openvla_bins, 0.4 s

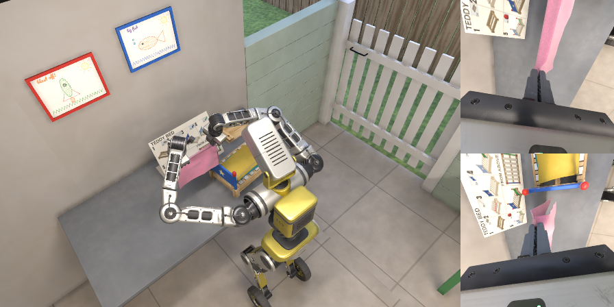R -87 -52 1626, -13 43 89, 75 63 -19, 2. L -246 46 1557, -13 42 90, 59 76 -28, 2. Base. Camera 1606, -7 -66 -75

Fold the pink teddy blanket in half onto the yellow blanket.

128 128 128 128 128 128 7 128 128 128 128 128 128 7 128 128 128
